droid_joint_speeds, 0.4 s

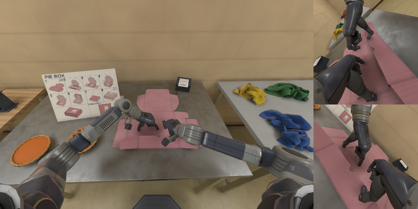R joints 50 59 -105 112 23 -58 51, 453 -63 38, 12 6 -99, 90 43 13, 28, tips 16 17 106, 16 77 107, 6 44 74, -10 40 66, -21 39 60. L joints 32 52 -72 76 78 -71 -53, 496 49 13, 1 -1 -100, -9 100 -1, 71, tips 15 13 122, 15 -103 124, 6 -44 74, -10 -40 66, -22 -39 60. Torso joints 548. Base. Head 0 45. Camera 109 0 613, 71 0 -71, 0 -100 0

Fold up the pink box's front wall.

[0.00, 0.00, 0.00, 0.00, 0.00, 0.00, 0.00, 0.69, -0.001, -0.002, 0.001, 0.000, 0.000, 0.000, 0.000, 0.000, 0.000, 0.000, 0.000, 0.000, 0.000, 0.000, 0.000, 0.00, 0.00, 0.00, 0.00, 0.00, 0.00, 0.00, 0.42, 0.000, 0.000, 0.000, 0.003, 0.001, 0.001, 0.000, 0.000, 0.000, 0.000, 0.000, 0.000, 0.000, 0.000, 0.000, -0.001, 0.000, 0.000, 0.000, 0.00, 0.00]
